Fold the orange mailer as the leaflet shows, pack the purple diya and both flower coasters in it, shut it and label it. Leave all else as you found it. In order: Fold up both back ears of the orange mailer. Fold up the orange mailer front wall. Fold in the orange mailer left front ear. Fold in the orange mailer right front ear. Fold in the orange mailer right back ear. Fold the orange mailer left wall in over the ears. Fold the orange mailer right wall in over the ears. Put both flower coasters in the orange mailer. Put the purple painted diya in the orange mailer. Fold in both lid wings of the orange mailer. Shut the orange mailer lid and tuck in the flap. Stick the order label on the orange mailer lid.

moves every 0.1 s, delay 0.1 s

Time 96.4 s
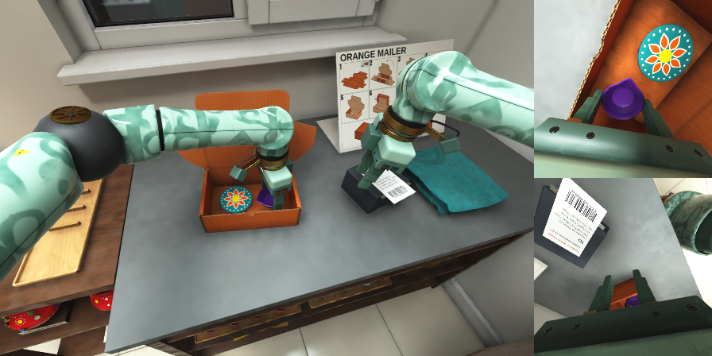C548 R554595336483598503484500401035e616547285 L505624341500600499462500593067e444551306 E502548

L500509499500500500510
L500503500500500500509
hold
hold
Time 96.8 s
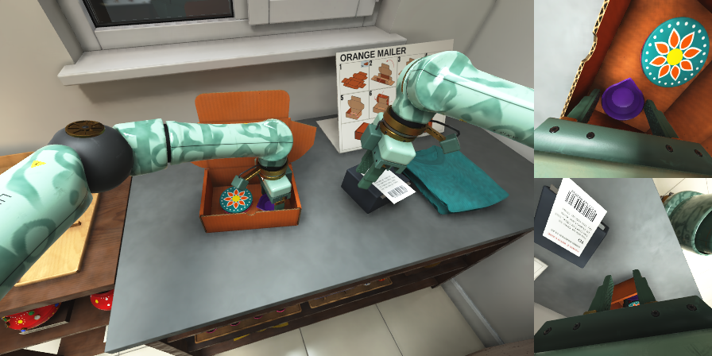C548 R554595336483598503484500401035e616547285 L505629341500600500462500593076e445555306 E502548

L499486499
L500463500e495474504
R495495503500498499503 L498446500
R488488510500496497500 L493441500
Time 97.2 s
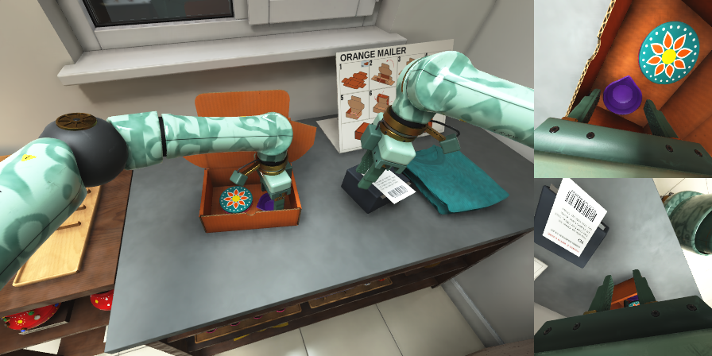C548 R554595336483598503484500401035e616547285 L505623341500600500462500593076e444550307 E502548

R481482516500494495500 L481446501500502500492
R479480519500493495500 L468454503499505500500
R479480519500493495500 L456462503499507500489
R480481518500493495500 L450468504499508500500
